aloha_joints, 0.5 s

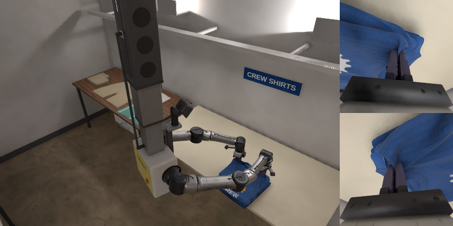R joints 78 23 -76 45 76 -88 -67, 706 -267 124, 1 0 -100, -100 3 -1, 4. L joints 83 -10 -91 36 85 -84 -20, 649 -74 125, 2 1 -100, 92 39 2, 3. Torso joints 322. Base. Camera -387 -1112 1529, 35 75 -55, 88 -46 -7
[1.444, -0.177, -1.591, 0.627, 1.479, -1.463, -0.357, 0.03, 1.360, 0.408, -1.325, 0.792, 1.321, -1.534, -1.178, 0.04, 0.322, 0.000, 0.000, 0.000]

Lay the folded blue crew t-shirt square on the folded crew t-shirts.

[1.449, -0.187, -1.608, 0.581, 1.431, -1.415, -0.411, 0.00, 1.365, 0.363, -1.311, 0.713, 1.297, -1.445, -1.266, 0.05, 0.322, 0.000, 0.000, 0.000]
